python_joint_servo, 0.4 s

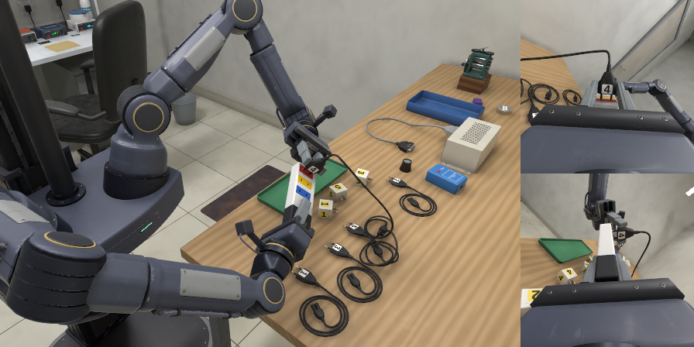R joints -1 82 30 69 55 57 -2, 488 226 170, -23 97 6, 66 11 74, 28. L joints 61 38 17 104 69 78 68, 470 316 223, 62 -78 7, -63 -45 63, 34. Torso joints 513. Camera 778 -319 701, -47 66 -58, 82 58 -1
right.servo_j([-0.017, 1.437, 0.523, 1.204, 0.966, 0.992, -0.036])
right.gripper.move(0.028)
left.servo_j([1.060, 0.664, 0.305, 1.812, 1.211, 1.356, 1.191])
left.gripper.move(0.034)
torso.move(0.513)

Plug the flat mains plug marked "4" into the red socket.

right.servo_j([-0.012, 1.440, 0.530, 1.206, 0.977, 0.990, -0.043])
right.gripper.move(0.000)
left.servo_j([1.079, 0.676, 0.295, 1.843, 1.220, 1.356, 1.169])
left.gripper.move(0.000)
